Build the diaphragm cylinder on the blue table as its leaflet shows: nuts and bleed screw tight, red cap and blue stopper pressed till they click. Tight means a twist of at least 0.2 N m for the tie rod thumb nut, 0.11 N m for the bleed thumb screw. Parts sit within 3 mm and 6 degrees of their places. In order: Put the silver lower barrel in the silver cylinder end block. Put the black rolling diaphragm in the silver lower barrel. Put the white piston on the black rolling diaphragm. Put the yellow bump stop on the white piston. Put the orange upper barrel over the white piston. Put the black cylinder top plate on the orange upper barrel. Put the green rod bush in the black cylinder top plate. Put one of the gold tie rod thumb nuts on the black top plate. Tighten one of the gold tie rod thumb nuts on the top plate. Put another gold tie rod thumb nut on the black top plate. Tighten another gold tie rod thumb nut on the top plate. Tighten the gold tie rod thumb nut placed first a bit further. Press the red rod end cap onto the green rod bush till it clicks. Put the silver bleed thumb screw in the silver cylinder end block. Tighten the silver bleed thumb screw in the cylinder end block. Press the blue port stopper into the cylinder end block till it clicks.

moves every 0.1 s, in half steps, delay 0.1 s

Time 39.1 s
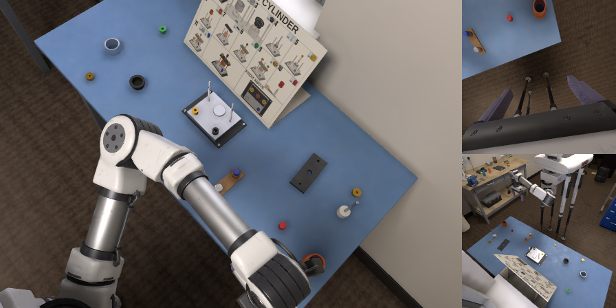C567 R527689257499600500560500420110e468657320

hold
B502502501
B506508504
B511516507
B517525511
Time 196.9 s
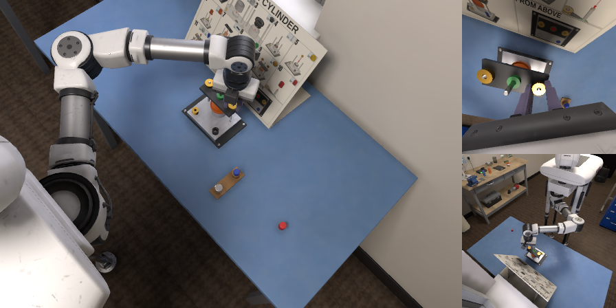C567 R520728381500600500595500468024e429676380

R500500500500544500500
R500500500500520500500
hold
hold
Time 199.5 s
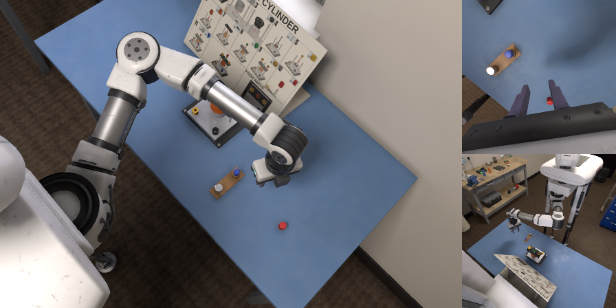C567 R546733326499600500593500536038e469667373

R542538405498452498500
R538542415500456498500
R527542445500472500500
R511536476500488500500
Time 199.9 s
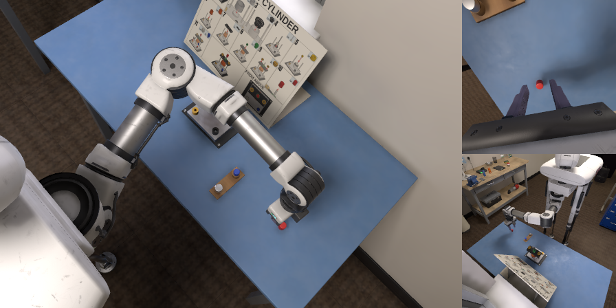C567 R554741306500600500576500564042e486668365

R502526494
R500514498
hold
R500502500
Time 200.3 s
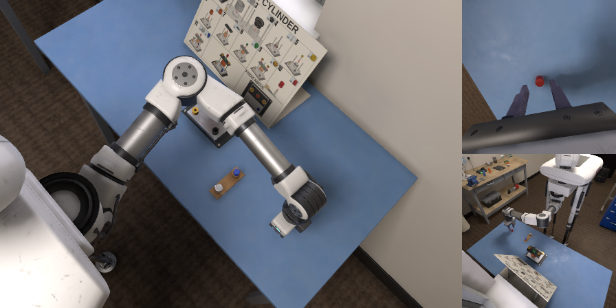C567 R556747303500600500573500568042e490671363

hold
hold
hold
R502516500500498500491
R504532500
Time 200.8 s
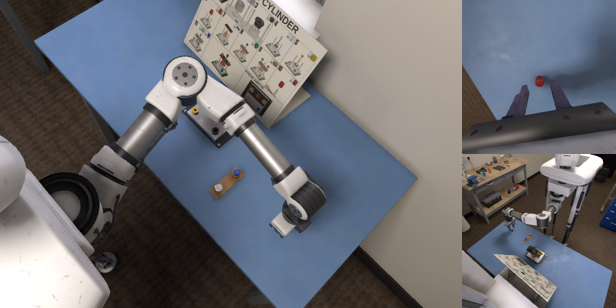C567 R556747303500600500573500568042e490671363

R504540498498500500500
R502534500
R500522500
hold
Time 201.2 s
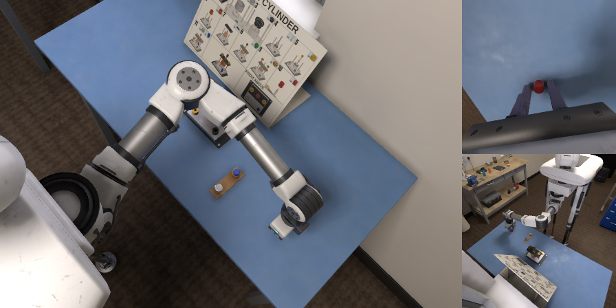C567 R556755303500600500573501569033e491675363

hold
R500500500500500500467
hold
hold
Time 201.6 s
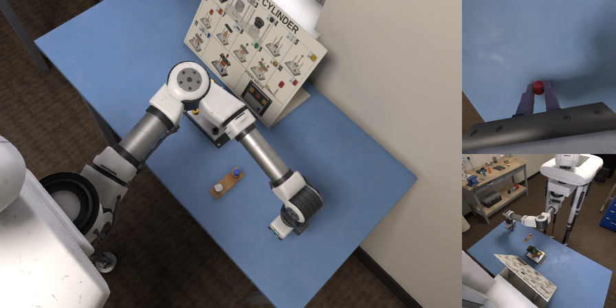C567 R556755303500600500573500569019e491675363

hold
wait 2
R496480508
R489460522
R475448549
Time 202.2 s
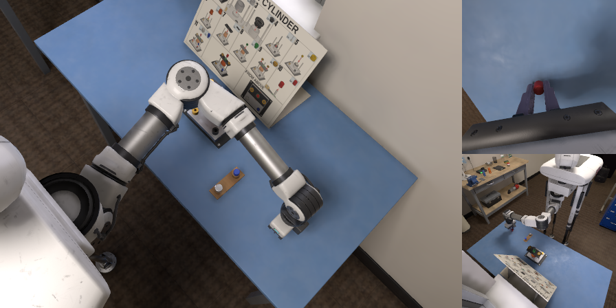C567 R556753304500600500573500569019e491675363

R462448571e429476538
R456448587e417478540
R454450589502500500500e413478536
R454452591e413476530
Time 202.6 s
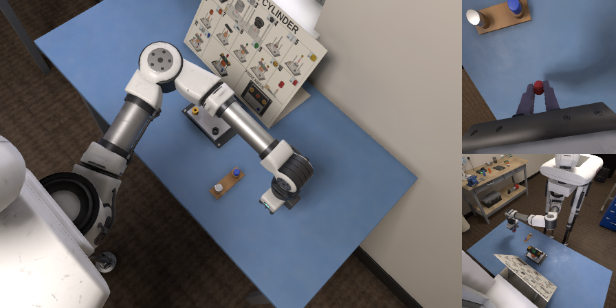C567 R548742319500600499573500569019e477669370

R454454589
R454452591
R454452591
R454452591
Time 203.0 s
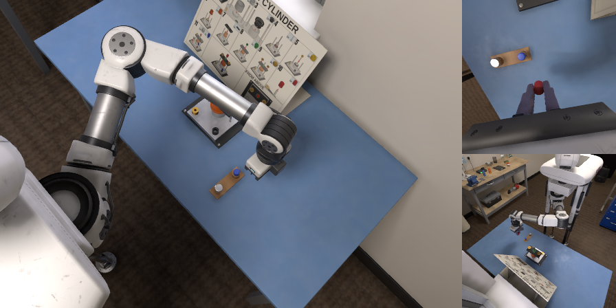C567 R539732337500600500573500569019e459665375

R454454589
R454452589
R454452591
R454452591
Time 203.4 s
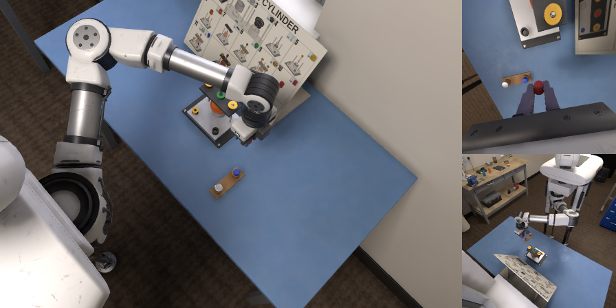C567 R529722356500600500573500569019e442662377

R454452589
R454454589
R454454589
R454454589
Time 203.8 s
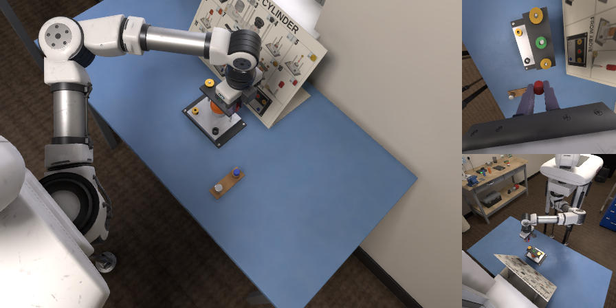C567 R519712374500600499573500569019e430661376

R458460583
R471486559
R487512530
R496518512
